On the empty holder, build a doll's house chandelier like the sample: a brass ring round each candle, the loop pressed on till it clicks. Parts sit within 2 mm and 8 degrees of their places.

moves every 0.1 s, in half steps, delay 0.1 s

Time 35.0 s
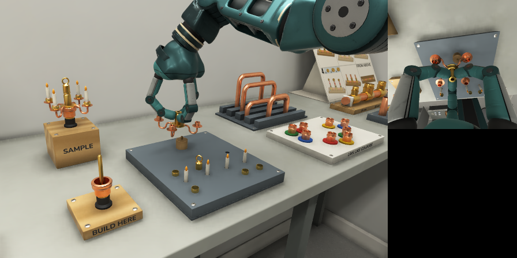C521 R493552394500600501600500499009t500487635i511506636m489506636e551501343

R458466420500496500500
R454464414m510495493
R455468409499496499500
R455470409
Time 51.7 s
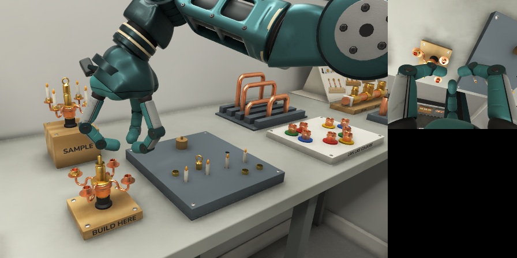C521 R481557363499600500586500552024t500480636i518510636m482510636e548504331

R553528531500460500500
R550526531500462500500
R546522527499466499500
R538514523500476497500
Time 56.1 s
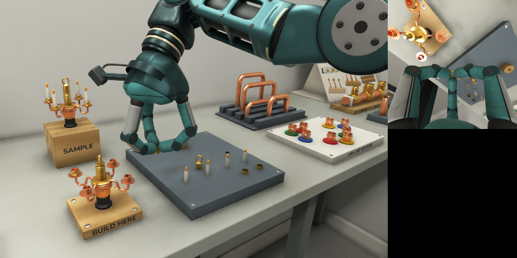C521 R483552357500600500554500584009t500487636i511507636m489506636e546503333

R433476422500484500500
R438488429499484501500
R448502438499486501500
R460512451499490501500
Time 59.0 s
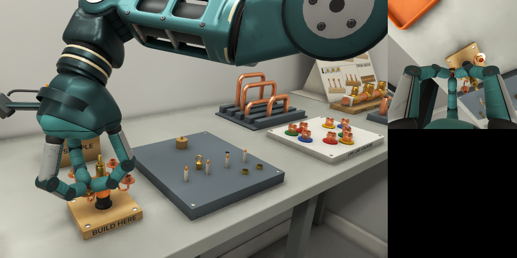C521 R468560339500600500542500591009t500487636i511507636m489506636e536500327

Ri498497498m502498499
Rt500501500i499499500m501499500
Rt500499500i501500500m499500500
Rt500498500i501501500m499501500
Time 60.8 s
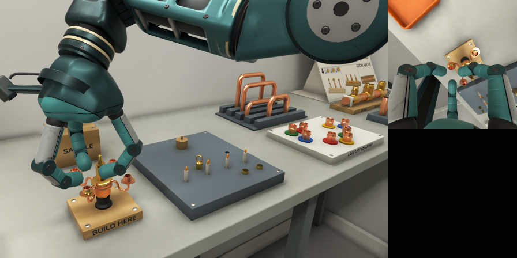C521 R471553340500600500548500588025t500479637i518510636m482510636e539501327

R556478533500534500500
R562490539499538499500
R562500539499538499500
R562508539500538500500
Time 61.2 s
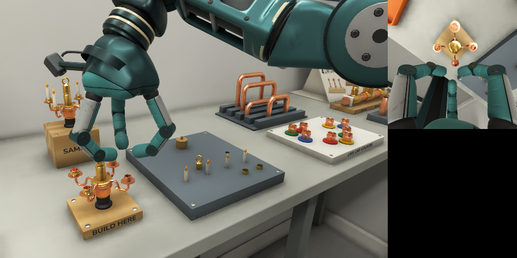C521 R485550349500600500572501570025t500479637i518510636m482510636e550506326

R562512539501538499500
R562514539501538499500
R562516539501538499500
R562518539500538500500
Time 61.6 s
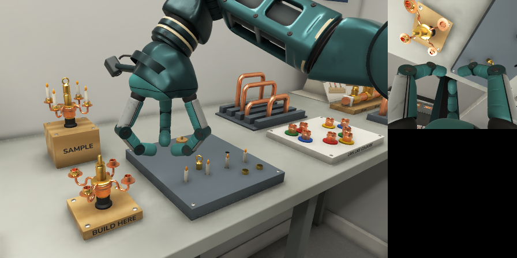C521 R496553356500600500587500550025t500479637i518510636m482510636e560510323

R562518539500538500500
R562520539501538499500
R560520537501538499500
R560518537500538500500
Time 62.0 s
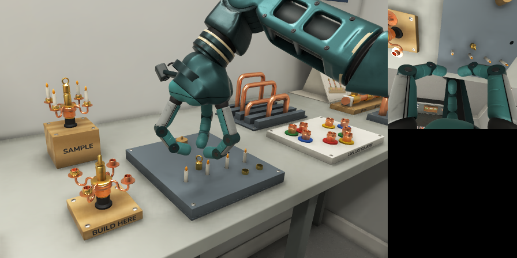C521 R511557365500600500598500520025t500479637i518510636m482510636e568512319

R560518537500538500500
R562518539501538499500
R562518539501538499500
R560516537501536499500
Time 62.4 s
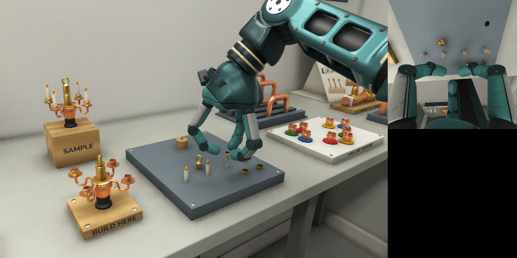C521 R522560372500600500600500496025t500479637i518510636m482510636e573513316

R559514536501536499500
R553510534501530499500
R544508528501522499500
R532504521500512500500
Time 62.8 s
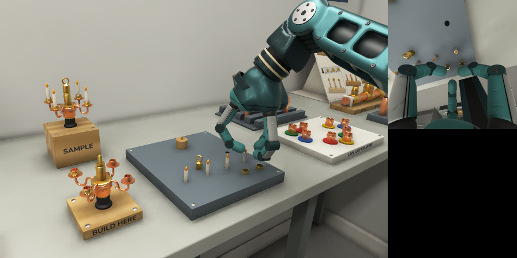C521 R533563379500600500597500474025t500479637i518510636m482510636e575513314

R521502513
R510500506
hold
hold
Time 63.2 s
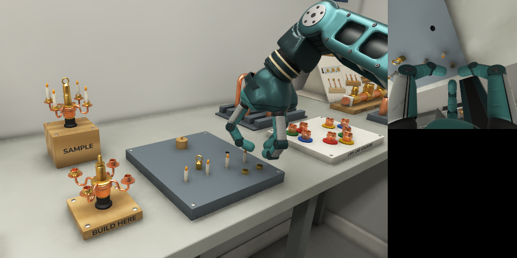C521 R536563381500600500596500472025t500479637i518510636m482510636e575513315

hold
R499510501
R499522501
R499528501
R500530500
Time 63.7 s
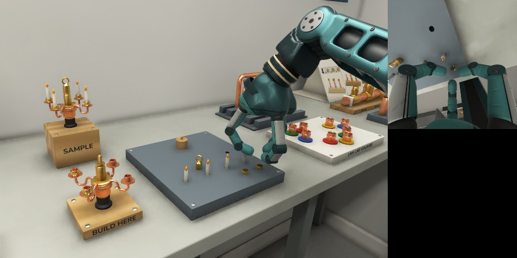C521 R536567381500600500596500472025t500479637i518510636m482510636e575513315

R500526500
R501520499
R501512499
R500506500
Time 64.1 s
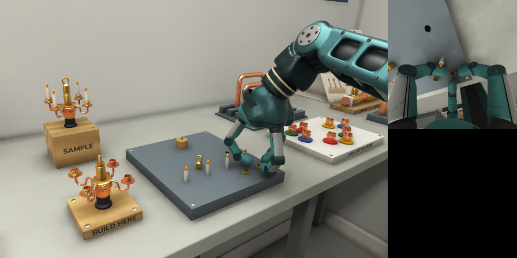C521 R536571381500600500596500472025t500479637i518510636m482510636e575513314

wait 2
R500500500
hold
Rt500504500i498499500m502499500
Rt500506500i496498500m504498500
Rm504498500
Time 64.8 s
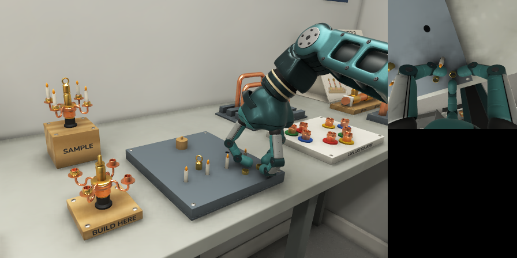C521 R536571381500600500596500472019t500483637i515509636m484509637e575513314

Rt500504500i496498500m504497500
Rt500504500i496498500m504497500
Rt500504500i496498500m504497500
Rt500504500i496498500m504497500
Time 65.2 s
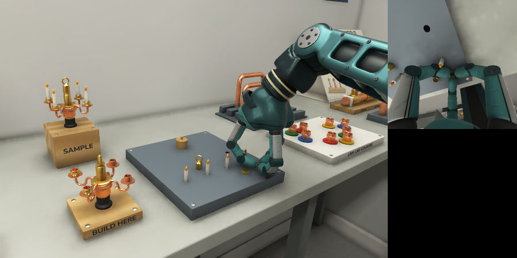C521 R536571381500600500596500472010t500487637i512507637m488507637e575513314

Rt500500499i499499499m502499499
Rt500502497i496498496m504498496
hold
Rt500503498i495497497m504498497
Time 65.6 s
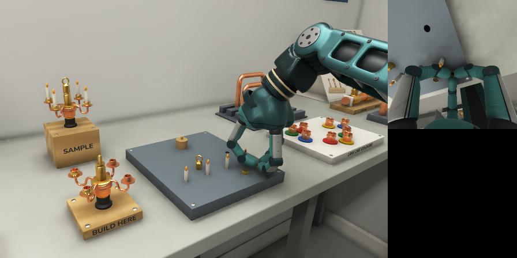C521 R536571381500600500596500472009t500487636i511507636m489506636e575513314

hold
hold
R500492500i496497498
R499482499
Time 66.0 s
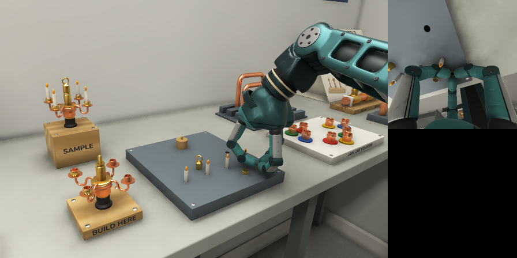C521 R536571381500600500596500472009t500487636i511506636m489506636e575513314

R489474498
R475472492500498500500
R457470486500492500500
R438472480500488500500
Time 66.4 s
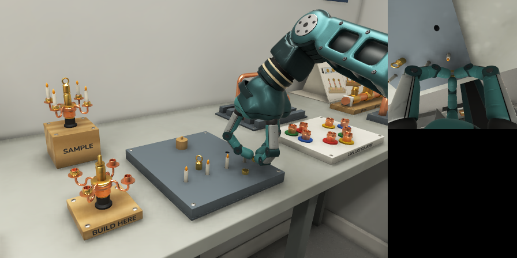C521 R530564379500600500597500476009t500487636i511506636m489506636e575513315

R421474475500486500500
R409476470500484500500
R403478468500484500500
R402480466500484500500
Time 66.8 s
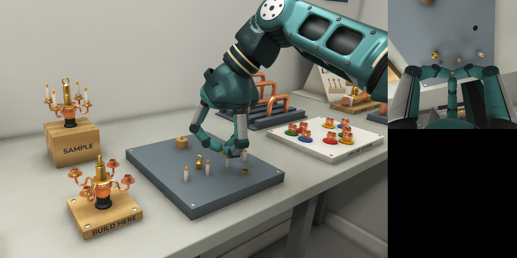C521 R510559373501600500599499487009t500487636i511506636m489506636e570512319

R402482466499484501500
R402486466499482501500
R403488468500482503500t500503499i496497497
R406488467500484503500
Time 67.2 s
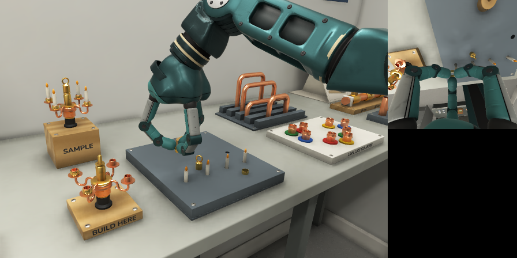C521 R490556366500600500600500500009t500487636i511506636m489506636e559509324

R416492471499486501500
R426494475500488500500
R441496480500490500500
R454498483
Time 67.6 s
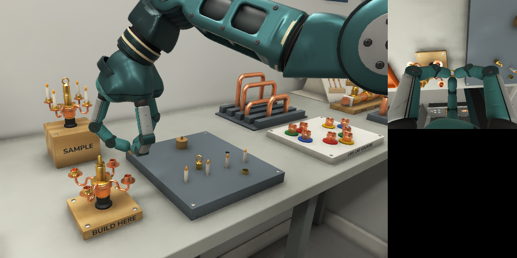C521 R475555360501600500600499508009t500487637i511506636m489506636e549506327

R467500489500496503500
R478500494
hold
R499500499
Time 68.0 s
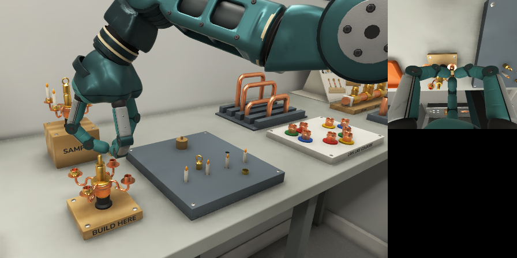C521 R471555359500600500600500509009t500487637i511506636m489506636e545504327

hold
Ri496497496m503497498
hold
hold
R500504503
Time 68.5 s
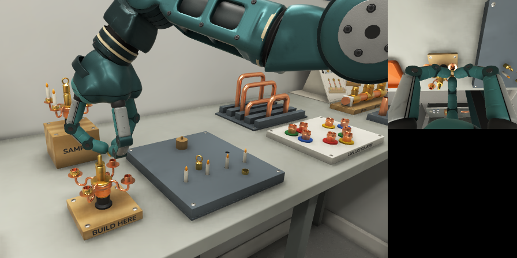C521 R471555359500600500600500509009t500487637i511506636m489506636e545504327

R500508503
R499510501
R500510500
R500508500
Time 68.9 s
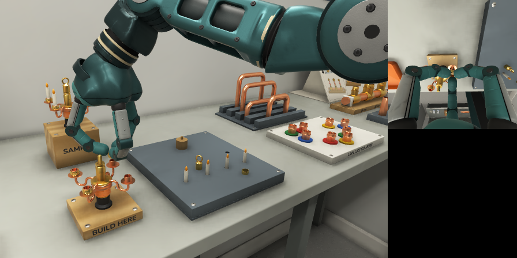C521 R471557360500600500600500509009t500487637i511506636m489506636e545504327

R500508500t500504497i497497498m504497498
R500506500
R500506500
R501508499
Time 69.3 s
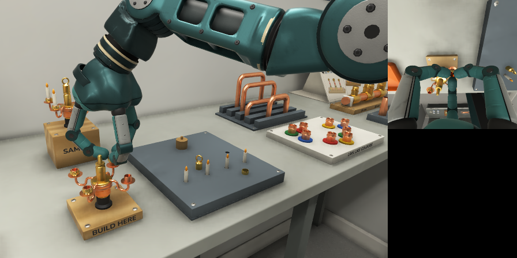C521 R471559360500600500600500509009t500487637i511506636m489506637e546504327

R501508499
R500506500i497497498m503497497
R500504500i497497498m504497497
Ri497497497m504496497
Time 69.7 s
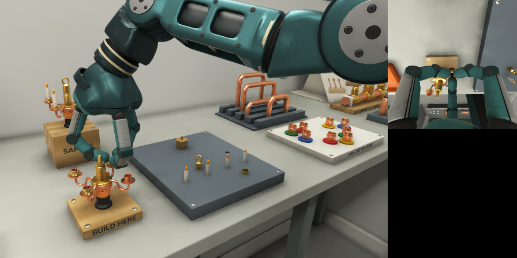C521 R471560359500600500600500509009t500488637i511506636m489506637e546504327

Ri496497497m504497497
hold
hold
Rt500502499i498498499m502498499
Rt500501500i499500500m501500500
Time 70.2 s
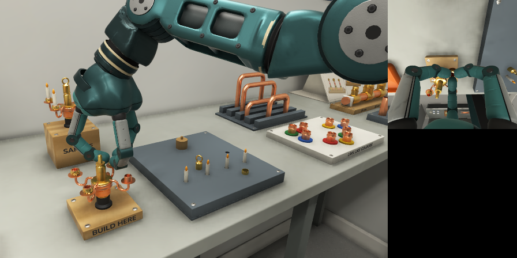C521 R471560359500600500600500509009t500488637i511506636m489506637e546504327

Rt500499500i501501500m499501500
Rt500498500i502501500m498501500
Rt500497500i503502500m497502500
Rt500494500i505503500m495503500
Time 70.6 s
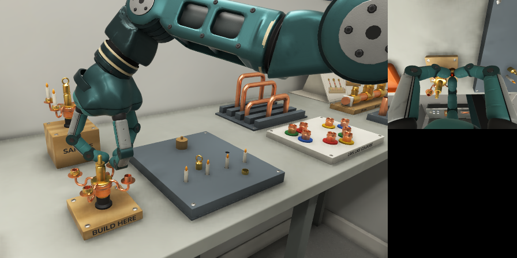C521 R471560359500600500600500509014t500485637i513508636m487508637e546504327

Rt500493500i505503500m495503500
Rt500495500
hold
hold
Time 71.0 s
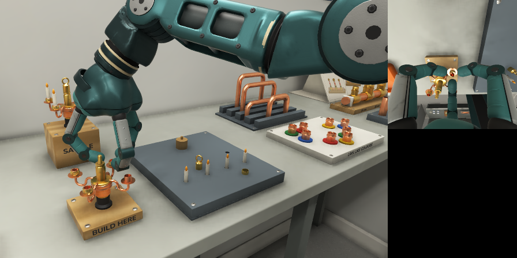C521 R471560359500600500600500509024t500479637i518510637m482510637e546504327

hold
R500498500
R501492501
R506484502
R519484506500502500500
R542492510
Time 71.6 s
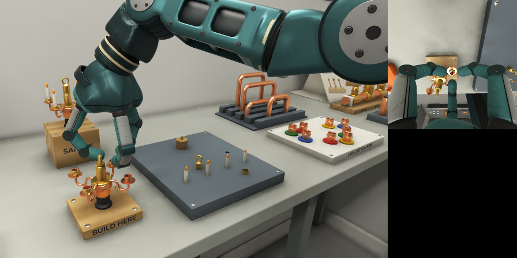C521 R473558360500600501600500508024t500479637i518510637m482510637e547505327

R565500517499504499500
R585506525499508499500
R598510528500508500500
R607514530500508500500
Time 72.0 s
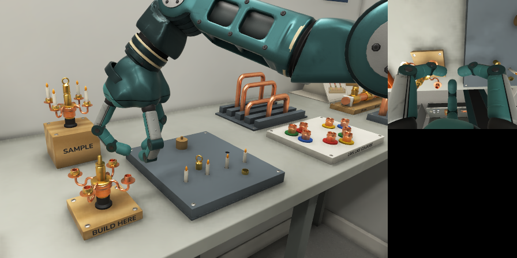C521 R487558364500600500600500504024t500479637i518510637m482510637e558509324

R608514532501510499500
R607514530500510497500
R601514528499508499500
R592512526500508500500
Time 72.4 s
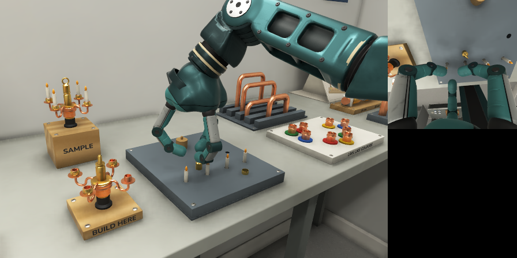C521 R512561371500600500600500497024t500479637i518510637m482510637e570512319

R579508522501508499500
R562506517
R546504514500502497500
R532504509
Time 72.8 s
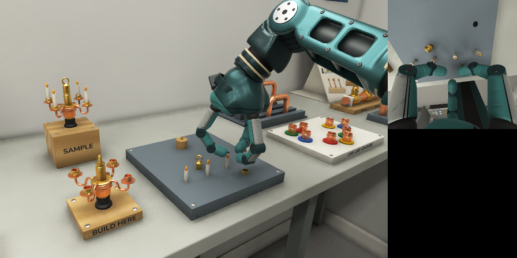C521 R526563375500600500600500493024t500479637i518510637m482510637e574513316

R517502505
R506500502
hold
hold
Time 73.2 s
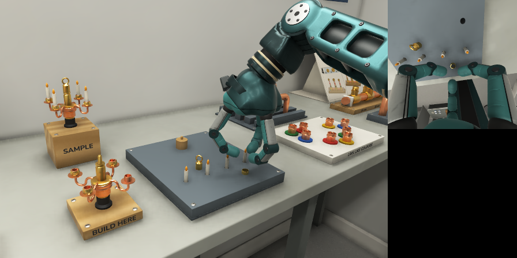C521 R528563376500600500600500493024t500479637i518510637m482510637e574513315

hold
R500510500
R501522501
R503530500
R501530499
